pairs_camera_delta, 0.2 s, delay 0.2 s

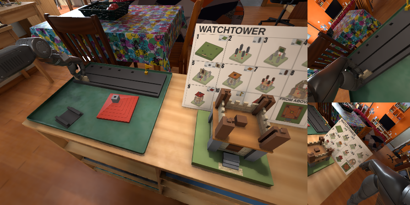R 476 -18 131, 6 67 74, -5 -74 67, 96, tips 15 -12 123, 21 106 124, 4 106 125, -13 107 122, -28 104 102. L -370 -131 657, -1 65 76, -30 72 -62, 1, tips 15 -39 124, 24 -54 126, 6 -54 125, -9 -40 61, -21 -40 55. Base. Camera 420, -6 -67 -74

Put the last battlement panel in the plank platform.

R: position x=+0 y=+0 z=+0 thumb thumb_x=+0 thumb_y=+0 thumb_z=+0 | L: position x=-1 y=-10 z=-11 rotation rx=+0.1 ry=+0.0 rz=+0.0 grip=-1 thumb thumb_x=+2 thumb_y=-18 thumb_z=-7 index index_x=-2 index_y=+10 index_z=-4 middle middle_x=+0 middle_y=+9 middle_z=-4 ring ring_x=-1 ring_y=-1 ring_z=-5 little little_x=+0 little_y=-1 little_z=-3 | base forward=+0 left=+0 turn_left=+0.0
